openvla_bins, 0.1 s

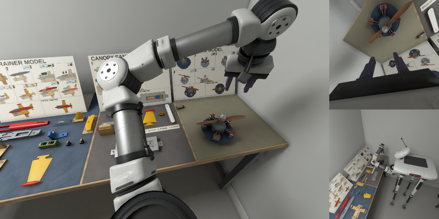R 260 -79 446, 19 50 85, -94 -16 30, 50. Base. Head -11 43. Camera 496, 0 -73 -68

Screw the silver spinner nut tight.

done
